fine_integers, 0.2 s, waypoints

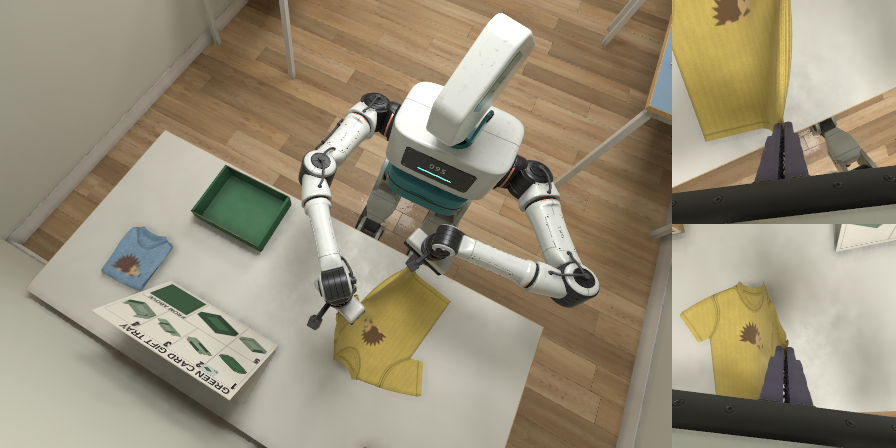R 587 -61 198, 0 11 -99, -31 -94 -11, 3. L 355 60 135, 0 -12 -99, -27 -96 11, 3. Base. Camera 732 -34 1196, -33 -15 -93, -47 88 3
58727,-6087,19775,-29940,4790,252,298,35473,6036,13457,29968,-4141,274,328,0,0,0

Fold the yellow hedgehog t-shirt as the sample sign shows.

57691,-6414,22822,-29453,6051,451,232,35304,6702,15458,29622,-5429,373,124,0,2,4
